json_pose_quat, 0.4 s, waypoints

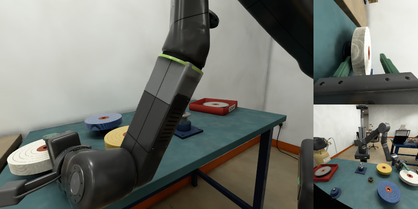R 613 445 63, 98 11 -16, 15 2 99, 72. Camera 201 490 243, 69 -69 -22, -72 -69 -5
{"arm": {"position": [0.613, 0.445, 0.063], "rotation": [0.434, 0.507, 0.566, 0.483], "gripper": 0.072}}

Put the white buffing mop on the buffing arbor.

{"arm": {"rotation": [0.434, 0.508, 0.566, 0.482], "gripper": 0.000}}
